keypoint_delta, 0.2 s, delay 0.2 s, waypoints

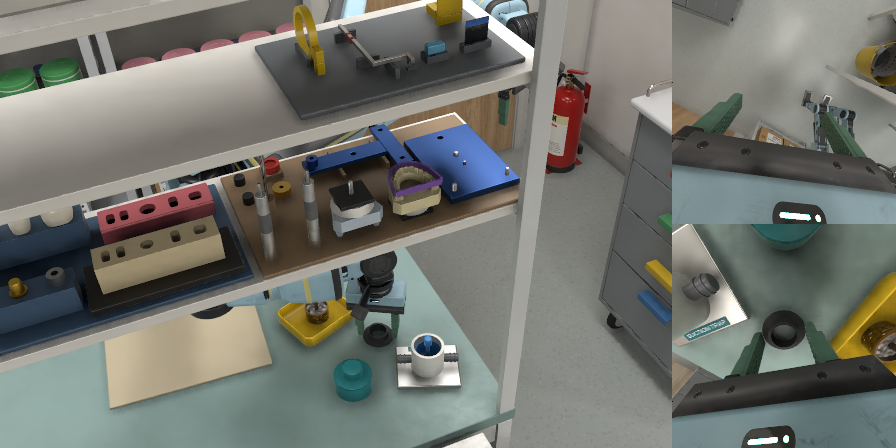R 2 1135 1015, -1 100 0, -99 -1 17, 57. L 373 996 1579, 0 100 0, -72 0 -69, 110. Base. Camera 1161, -5 64 76, 100 7 0

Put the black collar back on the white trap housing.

R500500500475500505527500495 L500500500 B500500500
